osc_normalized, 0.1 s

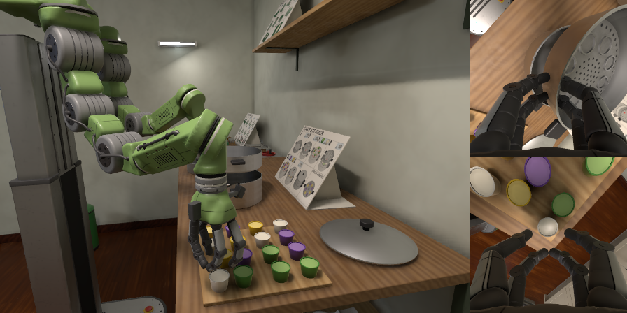R 407 -554 926, 0 0 -100, 61 -79 0, 50, tips 18 -33 147, 18 33 147, -18 8 147, -18 -8 147. L 456 -77 1013, 27 30 -91, 63 66 40, 0, tips 18 10 146, 18 -5 146, -18 -7 146, -18 8 146. Base. Camera 364 -1035 1242, 18 96 -21, 98 -19 -2

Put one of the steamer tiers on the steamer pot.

[0.000, 0.000, 0.000, 0.000, 0.000, 0.000, 0.21, 0.000, 0.000, 0.000, 0.000, 0.000, 0.000, 0.000, 0.000, 0.000, 0.000, 0.000, 0.000, -0.009, -0.019, -0.028, 0.000, 0.000, 0.000, 1.00, 0.000, 0.000, 0.000, 0.000, 0.000, 0.000, 0.000, 0.000, 0.000, 0.000, 0.000, 0.000, 0.000, 0.000, 0.000]
